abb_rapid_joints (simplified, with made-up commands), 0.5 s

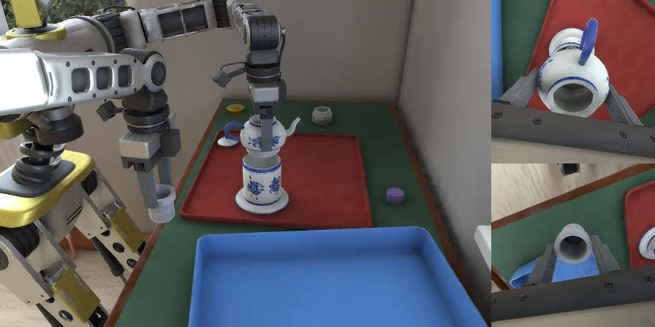R joints 119 44 -112 130 -74 76 -100, 320 -141 165, 0 0 -100, 0 100 0, 51. L joints 99 31 -94 97 98 -90 87, 448 102 169, 0 0 -100, -35 94 0, 93. Torso joints 378. Base. Camera 629 -694 563, -23 84 -49, 97 25 -3
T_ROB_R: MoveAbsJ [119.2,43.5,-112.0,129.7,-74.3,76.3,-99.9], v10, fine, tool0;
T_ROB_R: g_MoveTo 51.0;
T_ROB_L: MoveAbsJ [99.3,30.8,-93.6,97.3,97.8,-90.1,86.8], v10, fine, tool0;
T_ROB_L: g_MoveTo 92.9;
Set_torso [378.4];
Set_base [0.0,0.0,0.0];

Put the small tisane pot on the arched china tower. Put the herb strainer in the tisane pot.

T_ROB_R: MoveAbsJ [119.2,43.5,-111.9,129.7,-74.3,76.3,-99.8], v10, fine, tool0;
T_ROB_R: g_MoveTo 39.0;
T_ROB_L: MoveAbsJ [98.3,29.9,-94.1,97.6,96.9,-89.2,90.9], v30, fine, tool0;
T_ROB_L: g_MoveTo 79.6;
